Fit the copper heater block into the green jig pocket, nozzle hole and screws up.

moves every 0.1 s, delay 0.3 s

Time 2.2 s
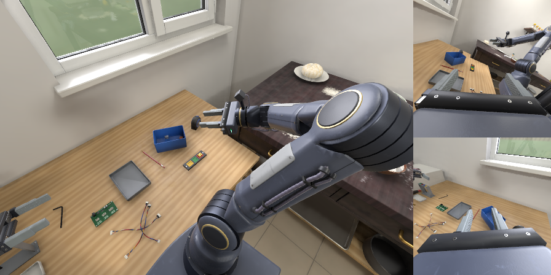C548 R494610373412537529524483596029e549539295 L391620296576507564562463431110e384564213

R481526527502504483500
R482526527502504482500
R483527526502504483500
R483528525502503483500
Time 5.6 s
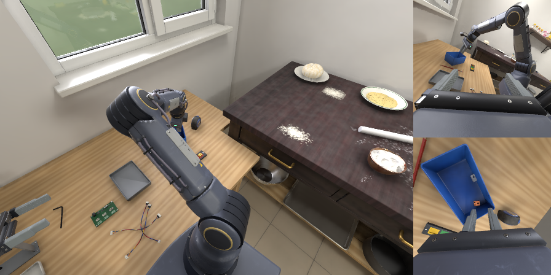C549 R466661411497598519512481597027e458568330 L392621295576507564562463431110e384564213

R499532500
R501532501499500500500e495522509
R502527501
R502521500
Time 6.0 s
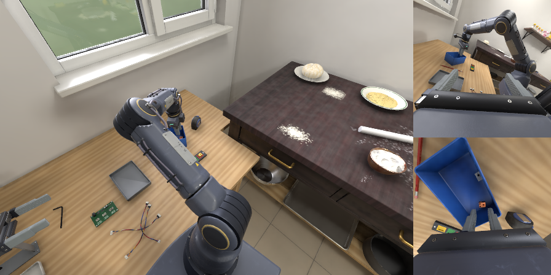C549 R464671410506600504514495599027e455579337 L392621295576507564562463431110e384564212

R502514500
R501506500
hold
hold
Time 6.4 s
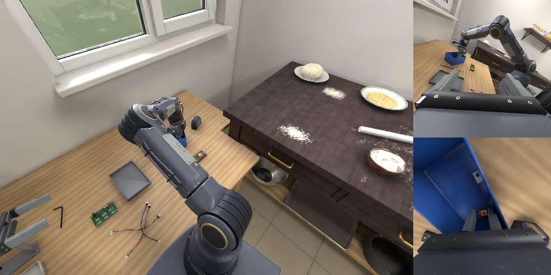C549 R465681411506600504514495599027e454586340 L392621295576507564562463431110e384564212

R500499499501500500474
hold
R501499499500500500500
R501499500
hold
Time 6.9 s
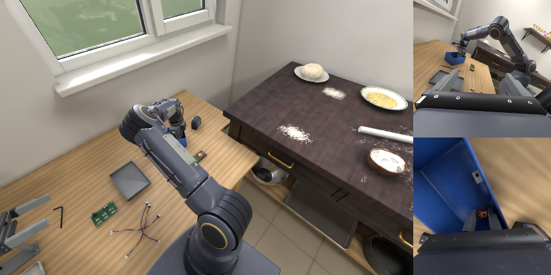C549 R465682411506600505514495599027e454586340 L392621295576507564562463431110e384564212

hold
R500497499
R500489499
R499479498500499500500
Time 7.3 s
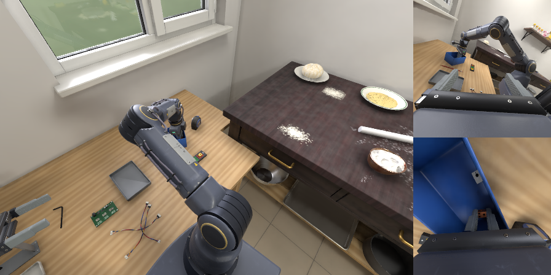C549 R465682411506600504514495599019e454586340 L392621295576507564562463431110e384564212

R498468498
R498460498500499500500
R500460496500494500500
R503468491500489500500e504480488
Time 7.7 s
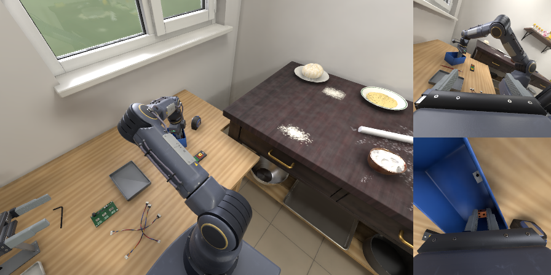C549 R464676411506600504513495599019e455581337 L392621295576507564562463431110e384564212

R510481482499486500500e503479485
R517494474499484499500
R520498470499482499500
R519499470499483499500
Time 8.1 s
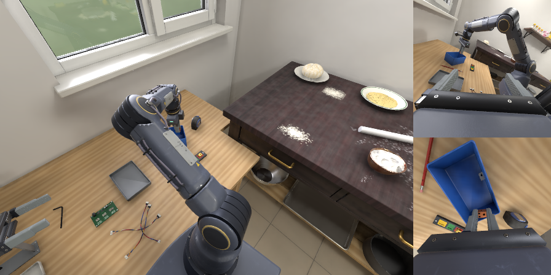C549 R465660408505600505501495600019e457570332 L392620295576507564562463431110e384564212

R520499469499483500500
R520500469498483500500
R519502471498483499500
R518505473499482499500
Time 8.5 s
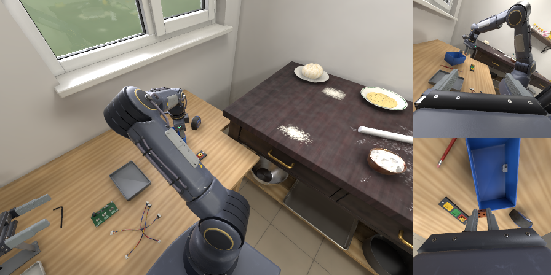C549 R473660395505600505475496597019e462559325 L392621295576507564562463431110e384564213

R516510476499482499500
R514514479499483499500
R512518483499484500500
R510520486499486500500e507502509
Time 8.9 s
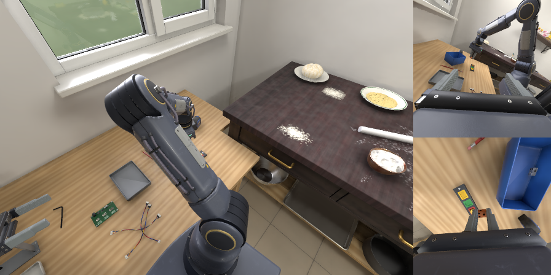C548 R481662383504600505450498587019e468552322 L392621295576507564562463431110e384564213

R507517490499489500500e503504508 L501499500
R504512494500493500500
R502506497500497500500
R501501498500499500500
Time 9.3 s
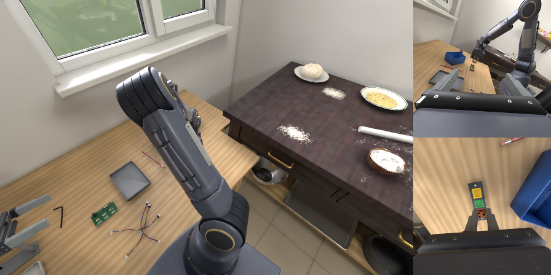C548 R485670376504600504432500573019e472551325 L392620295576507564562463431110e384564213

R500499499
hold
R500501500
R500504500503500500500
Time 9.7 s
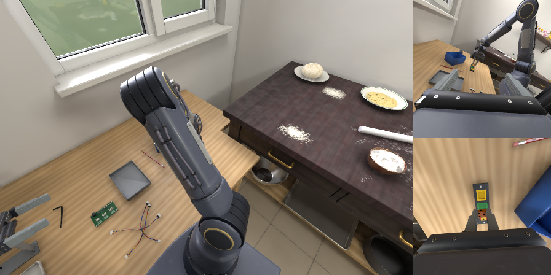C549 R486672375504600504428500570019e473552326 L392620295576507564562463431110e384564213

R501508500505500501500
R501511500507500502500
R501512501509500502500
R500510500508500501500
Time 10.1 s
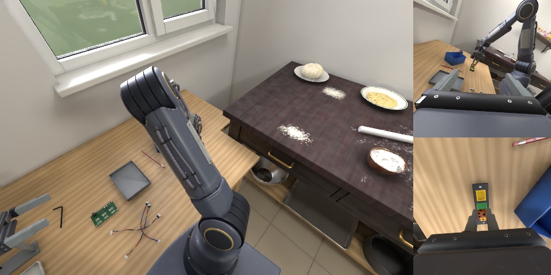C549 R486674375504600507428498570019e473552326 L392620295576507564562463431110e384564213

R500507500505500501500
R501505500
R501504499
R500503497
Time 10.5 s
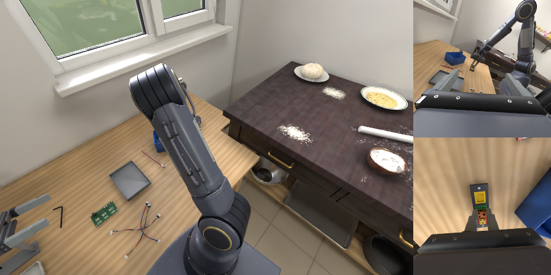C548 R486679375502598518428489569019e477552330 L392620295576507564562463431110e384564213

R500502495
R500502497496500500500
R500502498493500501500
R500502499492500501500
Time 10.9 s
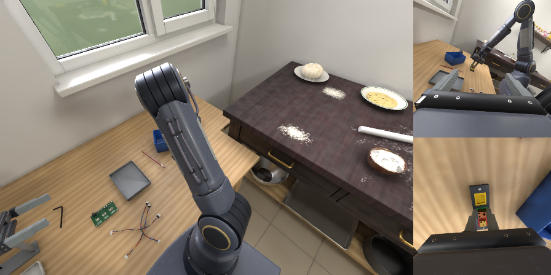C548 R486680375501598519428488569019e478552331 L392620295576507564562463431110e384564213

R500502500493500501500
R500502500496500500500
hold
R500501500
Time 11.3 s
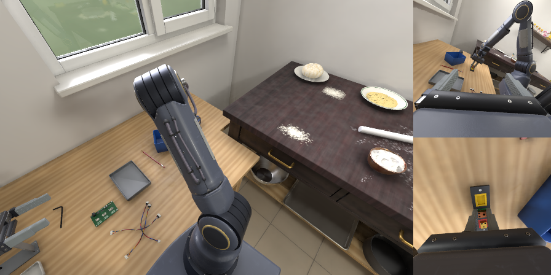C548 R486681375500600510429493570019e475555333 L392620295576507564562463431110e384564213

hold
R500501500500500500511
hold
hold
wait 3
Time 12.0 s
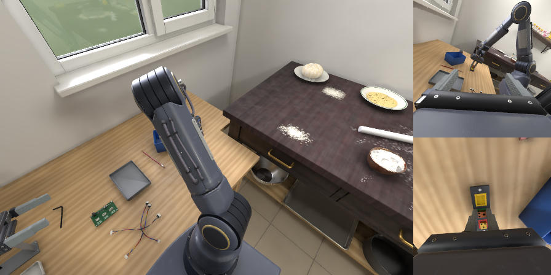C548 R486681375501600507429495570019e475555333 L392620296576507564562463431110e384564213

R501498500
R501491499
R501483498501500500500
R502477495505500502500
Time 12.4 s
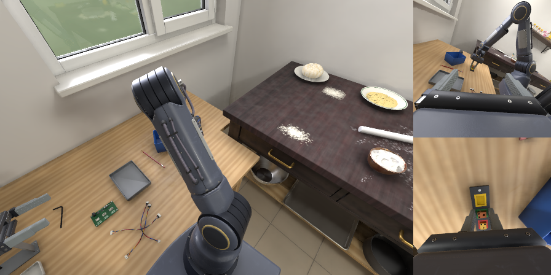C548 R486681375501600507429495570030e475555333 L392620295576507564562463431110e384564213

R502474493509500504500
R503473490512500505500
R503472488515499505500
R503474488516499505500
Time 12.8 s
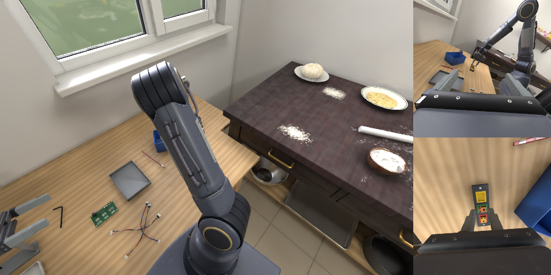C549 R486672374498599514429488570030e480547325 L392620295576507564562463431110e384564213

R503477489514500505500
R503483492510500504500
R502489494507500503500
R501494497
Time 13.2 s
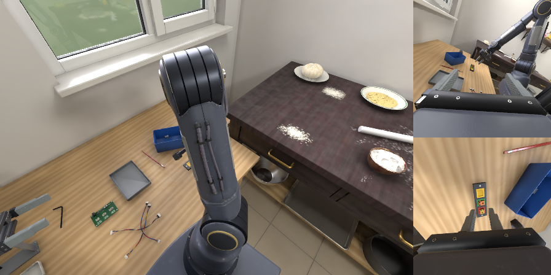C548 R487661369490593536430468564030e499536314 L392620295576507564562463431110e384564213

hold
hold
hold
hold
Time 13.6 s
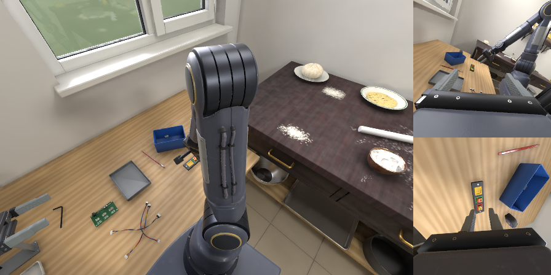C548 R487658367488590542431462562030e505534311 L392620296576507564562463431110e384564213

hold
hold
hold
hold
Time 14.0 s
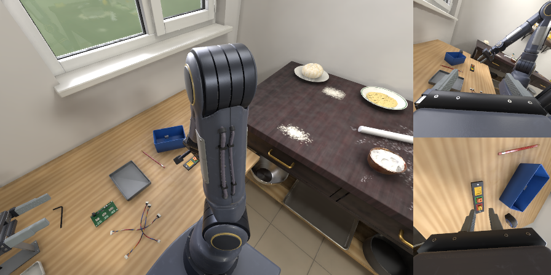C548 R487658367488590542431462562030e505534311 L392620296576507564562463431110e384564213

hold
hold
hold
hold
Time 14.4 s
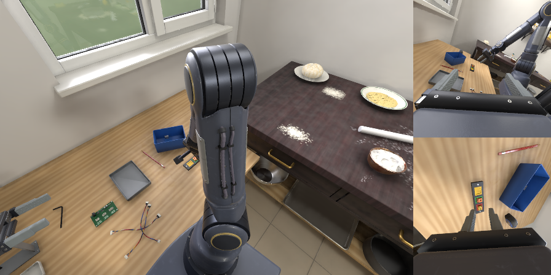C548 R487658367488590542431462562030e505534311 L392620296576507564562463431110e384564213

done
